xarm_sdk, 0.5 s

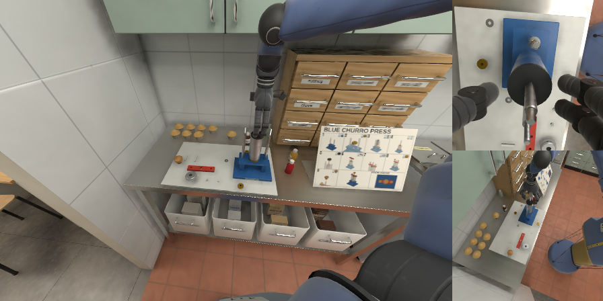R 659 -302 279, 0 0 -100, -94 34 0, 64, tips 0 -44 176, 15 42 178, -15 43 178. Base. Head -14 40. Camera 139 -28 632, 74 -18 -65, -24 -97 0
arm.set_servo_cartesian([658.9, -302.3, 279.2, 179.9, -0.1, -109.8])
arm.set_gripper_position(356)
arm.move_thumb(0.0, -43.6, 176.2)
arm.move_index(15.2, 42.5, 177.7)
arm.move_middle(-15.2, 42.8, 178.1)
base.move(0.0, 0.0, 0.0)
head.move(-14.0, 40.0)

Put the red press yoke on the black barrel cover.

arm.set_servo_cartesian([670.0, -259.8, 294.4, 179.8, -0.1, -109.7])
arm.set_gripper_position(277)
arm.move_thumb(0.0, -36.6, 176.2)
arm.move_index(15.2, 34.1, 177.8)
arm.move_middle(-15.2, 34.1, 178.2)
